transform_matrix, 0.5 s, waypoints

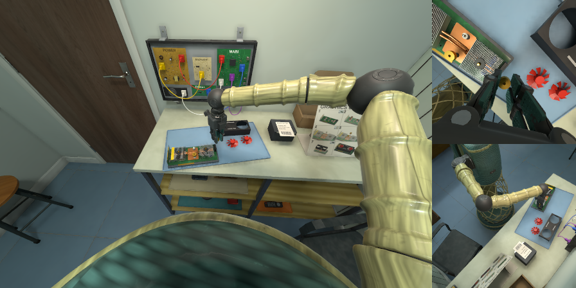R 665 166 123, -1 -1 -100, 72 -69 -1, 21. Camera 127 21 680, 65 18 -74, 27 -96 0
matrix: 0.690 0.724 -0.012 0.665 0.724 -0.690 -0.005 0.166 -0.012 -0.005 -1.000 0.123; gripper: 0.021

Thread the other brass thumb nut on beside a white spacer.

matrix: 0.444 0.896 -0.010 0.630 0.896 -0.444 -0.001 0.270 -0.005 -0.009 -1.000 0.116; gripper: 0.016
